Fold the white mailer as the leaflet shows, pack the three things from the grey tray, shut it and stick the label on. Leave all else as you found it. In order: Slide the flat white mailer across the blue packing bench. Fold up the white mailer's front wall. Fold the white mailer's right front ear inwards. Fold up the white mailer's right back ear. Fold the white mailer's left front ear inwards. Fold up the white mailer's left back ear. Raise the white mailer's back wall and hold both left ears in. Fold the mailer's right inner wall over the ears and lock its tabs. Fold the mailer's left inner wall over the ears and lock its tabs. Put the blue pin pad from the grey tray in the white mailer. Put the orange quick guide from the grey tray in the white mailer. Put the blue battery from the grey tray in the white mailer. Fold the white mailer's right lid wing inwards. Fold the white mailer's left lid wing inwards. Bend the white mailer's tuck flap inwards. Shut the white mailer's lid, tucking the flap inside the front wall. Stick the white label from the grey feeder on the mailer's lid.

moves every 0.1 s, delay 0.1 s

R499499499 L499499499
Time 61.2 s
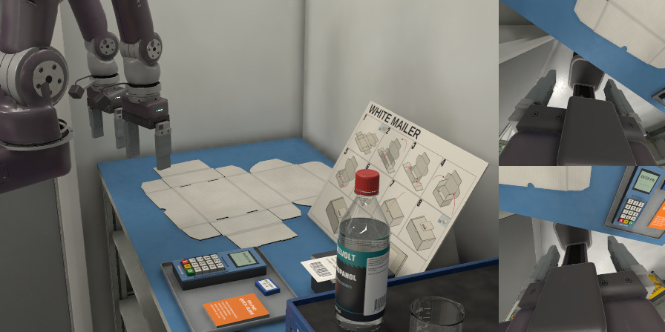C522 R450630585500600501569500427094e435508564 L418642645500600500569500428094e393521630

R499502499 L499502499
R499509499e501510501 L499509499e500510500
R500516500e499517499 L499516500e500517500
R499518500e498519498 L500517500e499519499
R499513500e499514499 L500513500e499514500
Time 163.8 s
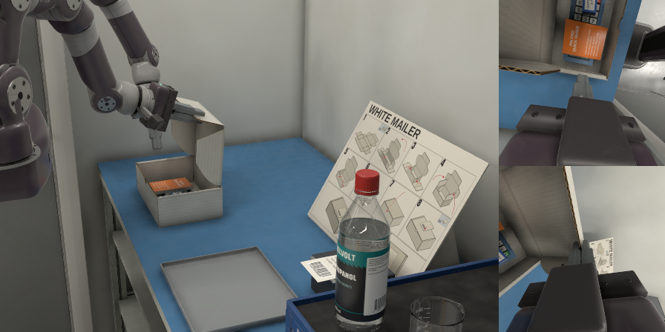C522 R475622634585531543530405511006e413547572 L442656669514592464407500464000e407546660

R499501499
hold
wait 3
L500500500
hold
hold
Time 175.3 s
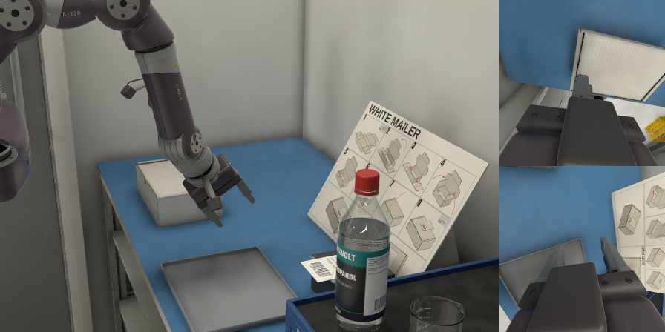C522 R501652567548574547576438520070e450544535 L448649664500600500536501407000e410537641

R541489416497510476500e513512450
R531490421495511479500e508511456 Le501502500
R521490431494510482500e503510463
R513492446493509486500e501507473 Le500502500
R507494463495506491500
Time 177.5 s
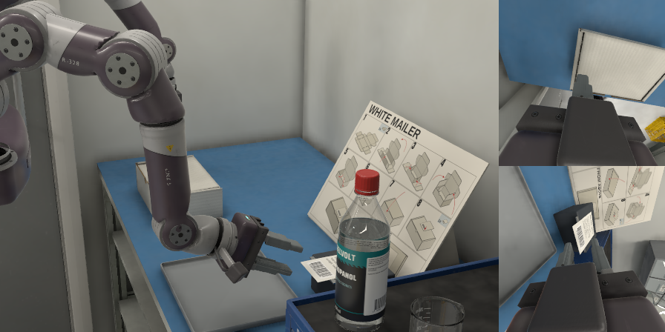C522 R523656525587538531536408513036e458567510 L448649663500600501536501407000e409538641

R515509505502500493500
R513504505501500496500
R511501504
R507501503501500498500
R503500502
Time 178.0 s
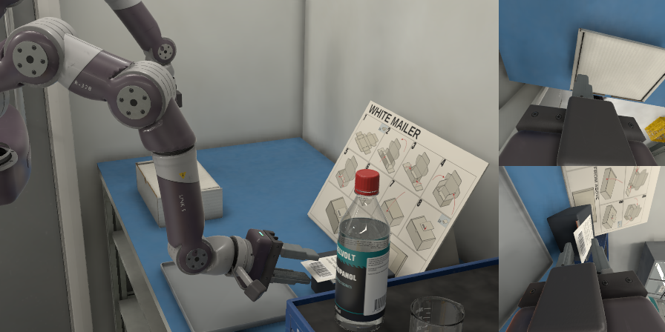C522 R530659527589531532529405511036e460575511 L448649663500600501536501407000e409538641

hold
hold
hold
R499499500500500500464
hold
hold
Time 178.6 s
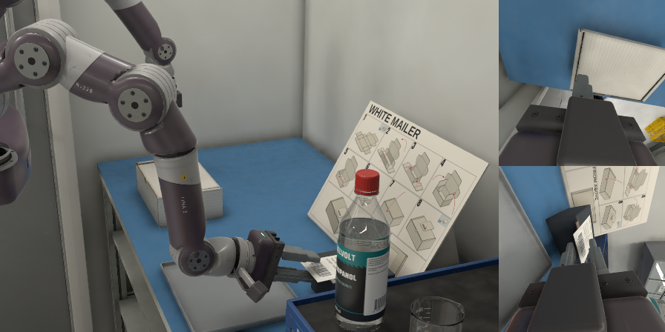C522 R531659528590530532528405510001e460576511 L448649663500600501536501407000e409538641

hold
hold
hold
hold
hold
R499499499
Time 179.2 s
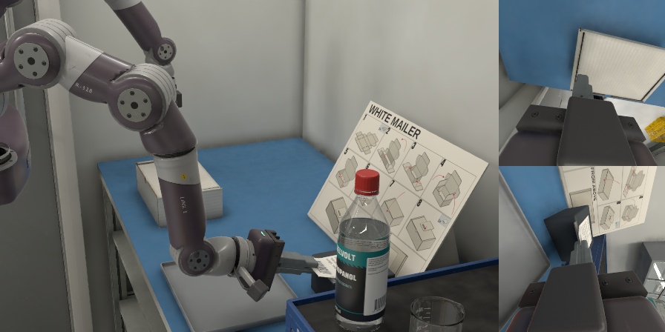C522 R531658528590529532527404510000e460576511 L448649664500600501536501407000e409538641

R499495499
R499488499
R498479500
R495471501
R489466503
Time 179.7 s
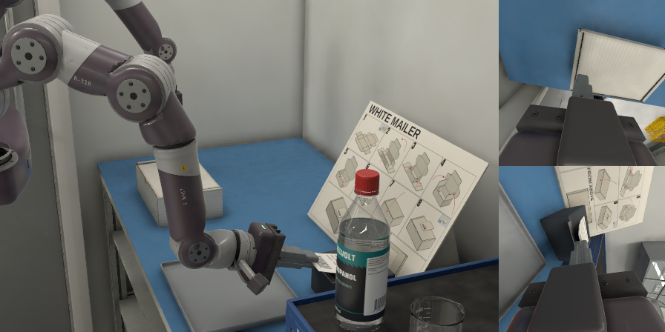C522 R530652527590530532528405510000e459567511 L448649663500600501536501407000e409538641

R478471512
R467479524
R460489536
R457496544
R456500548
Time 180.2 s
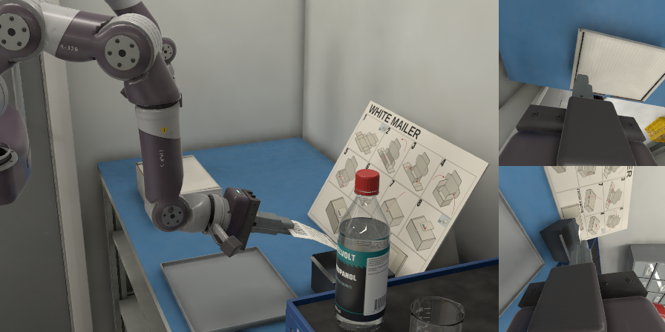C522 R516642539590531532529405510000e454556522 L448649663500600501536501407000e409538641

R456500548
R456500548
R456499547
R456500547499499500500
R456500547
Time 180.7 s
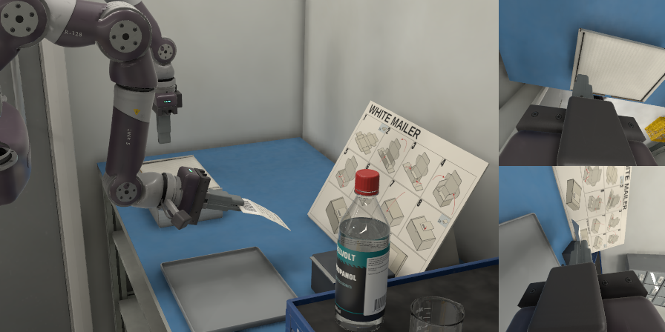C522 R493642564590531532529405510000e443556550 L448649664500600501536501407000e409538641

R456500546
R457500546
R458500547500500499500
R458500547
R461500549
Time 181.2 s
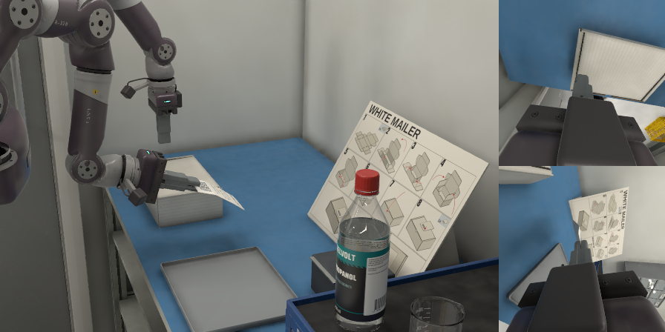C522 R469642591590530532528405511000e418557577 L448649664500600500536501407000e409538641

R465501552500499500500
R471502555
R475503557
R478503557
R479502555
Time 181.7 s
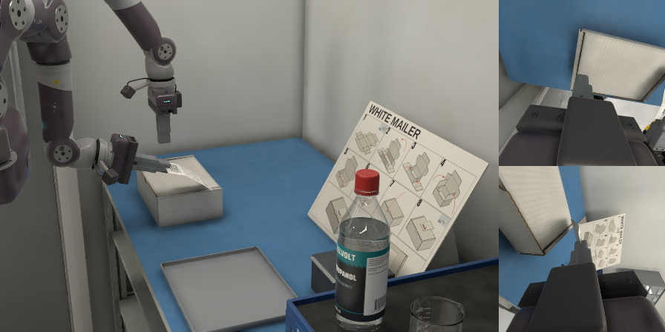C522 R455644618590531532529405511000e398560588 L448649664500600500536501407000e409538641

R483501544
R488500530
R494500514
hold
hold
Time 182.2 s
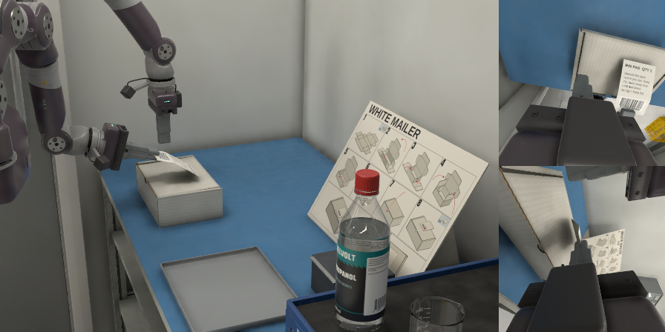C522 R448645635589531532529405511000e393563592 L448649664500600500536501407000e409538641

hold
R500499499
hold
hold
R501499498
hold
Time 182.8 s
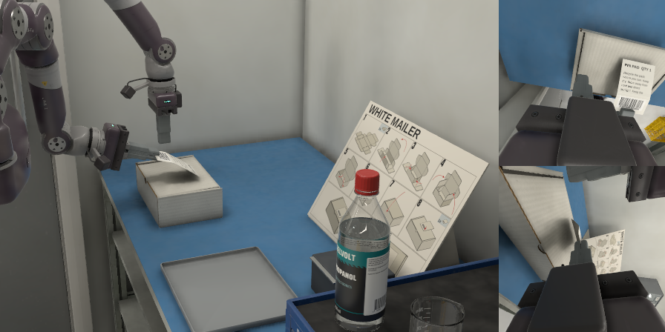C522 R448645635589531533529405511000e394563592 L448649664500600500536501407000e409538641

hold
hold
R500503498 L506500493500500500540
R500509498 L514501485
R500516498 L525502475500501500500
R500520498 L533503468500501499500
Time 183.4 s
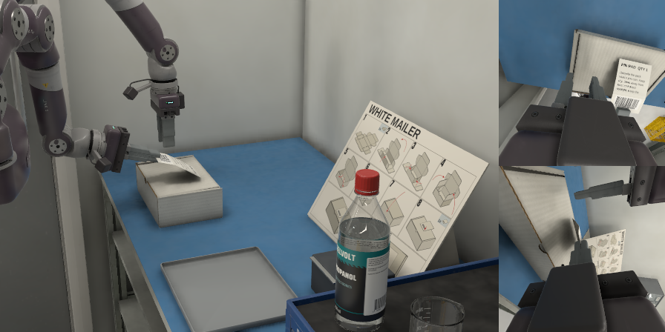C522 R449647635589531533529405511000e394566592 L451650660499600500536501407040e412540637

R500519498 L532506465
R500516498 L526508466
R500511499 L518511469
R500506499 L511514473
R500502499 L506515481
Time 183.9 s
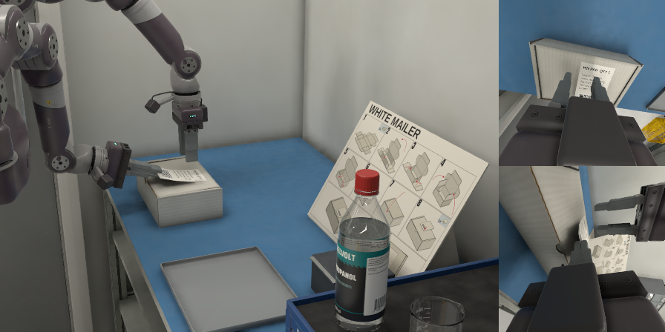C522 R449656635589531533529405511000e394574594 L465655644500600500536501407040e420547629

R499500499 L503515489
L501513495
L500511497
L499507498
L499504499
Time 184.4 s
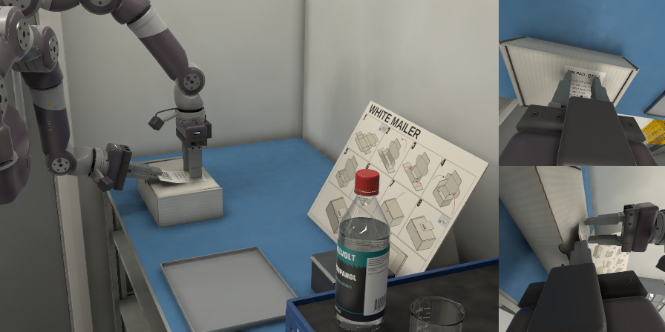C522 R449657635589531533529405511000e394574594 L466662640500600500536500407040e422551628

hold
hold
hold
R499499499500500500514
R499498499
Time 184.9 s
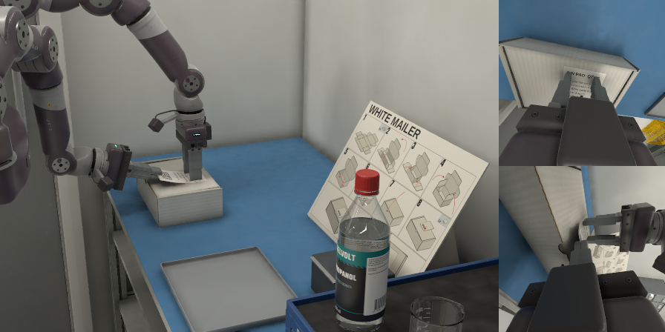C522 R449657635589531533529405510002e394574593 L466662640500600500535500406040e423552628

R496497497
R493496495499500500500
R491496489499500502500
R493496482498500505500
R501494470498500507500
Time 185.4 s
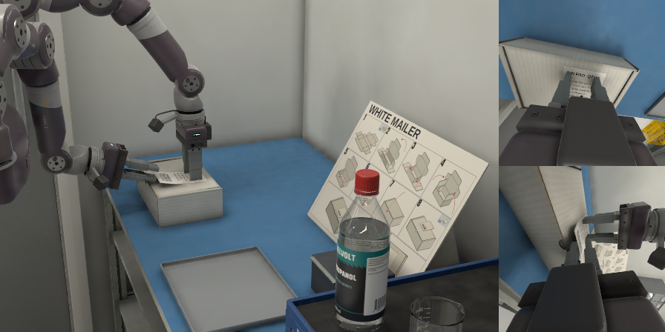C522 R446655632589533533531406512014e393570593 L467662640501600500535500406040e423552628

R509491459497501507500 L498500499
R516488452497501507500 L496496498
R519486450497501508500 L493491497
R519484450497501507500 L486490494
R518484452498501506500 L481494492
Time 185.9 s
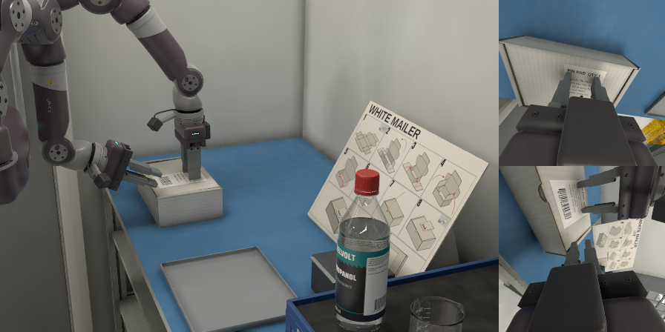C522 R453650610583546531543411516014e403554584 L465660639500600500536500407040e421548627

R515487462498500505500 L482502492
R511491473499500504500 L488508495
R506495486499501502500 L494508497
L496503499
L493494498
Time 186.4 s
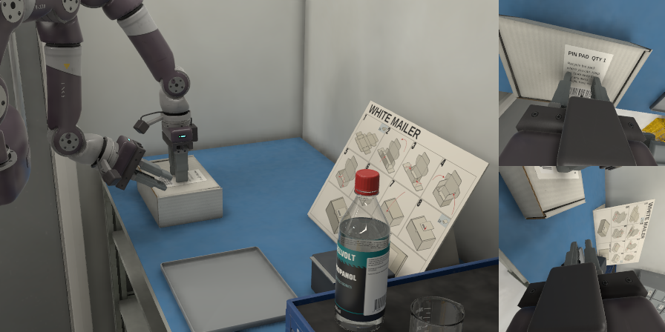C522 R459645596580553529550415518014e411546577 L459662636500600500535500407040e420547626

R499499499 L488489495
L483491492
L480498492
L484505494
L491509496
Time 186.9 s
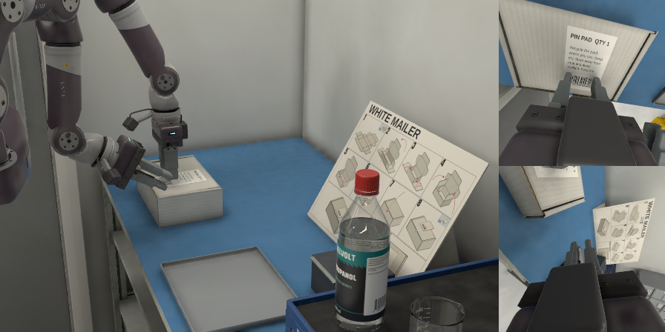C522 R458645595580553529549415518014e410547577 L451660634500600500536500407040e416543625

L496507498
L498501499
L498489503
L496479508
L493471519
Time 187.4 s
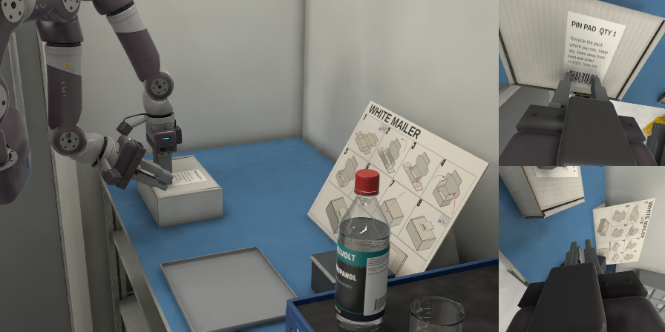C522 R459645595580553529549415518014e410547577 L449660634500600500535500407040e414540626

L490468530
L489467537
L489469538
L490475531
L493481522
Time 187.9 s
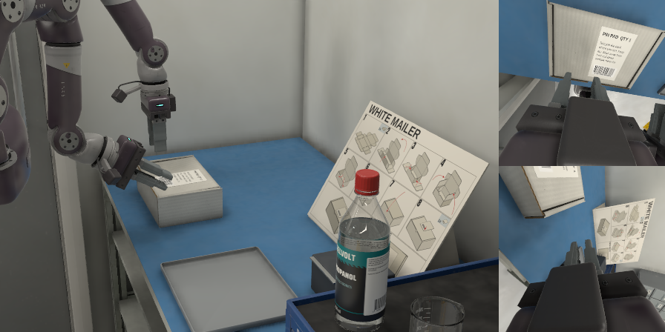C522 R459645596580553529549415518014e411547577 L445644651501600500535500406040e405531633

L496490511
hold
hold
hold
R501496494500500500540 L497495505500500500540
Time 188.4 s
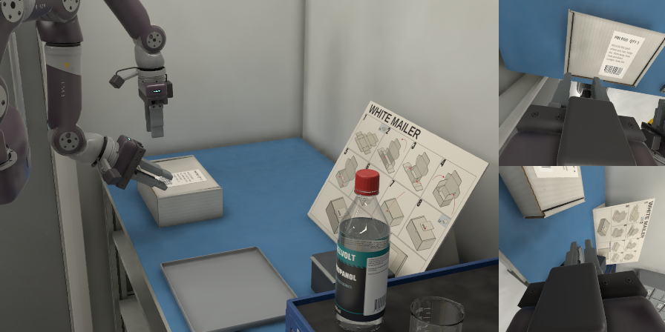C522 R459645596580553529549415518014e411547577 L443641655500600500536500407040e404529635

R503492488500500500540 L495491511500500500540
R504490485500500500540 L494490513500500500540
R504490486500500500540 L494491512500500500516
R503494490500500500532 L496494507
hold
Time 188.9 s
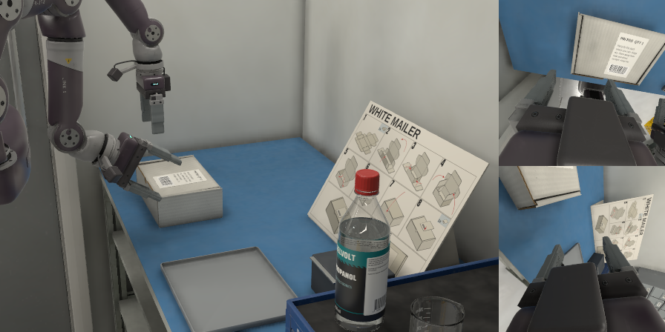C522 R460642590580553529549415519094e413543573 L441637661500600500535499406094e401528637

hold
hold
hold
hold
hold
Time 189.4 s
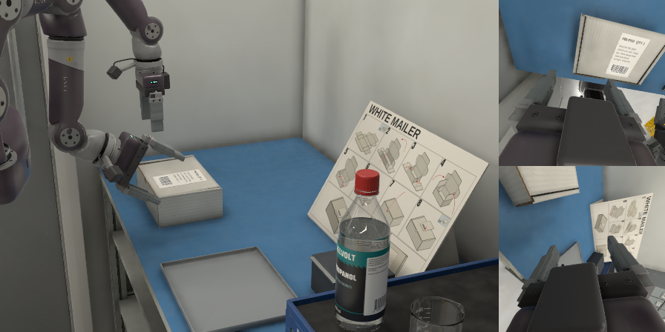C522 R461642590580553529549415519094e413543573 L441637661500600500535500406094e401528637

hold
hold
hold
hold
hold
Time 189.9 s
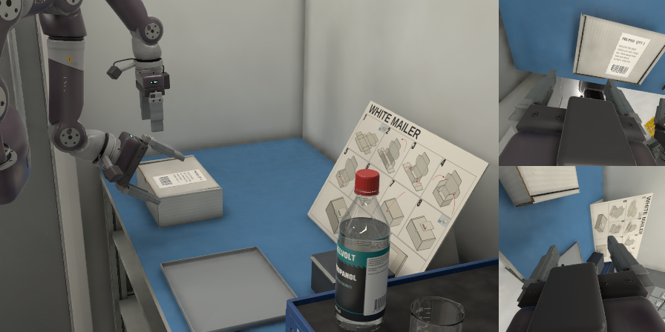C522 R461642590580553529549415519094e413543573 L441637661500600500535500406094e401528637

done
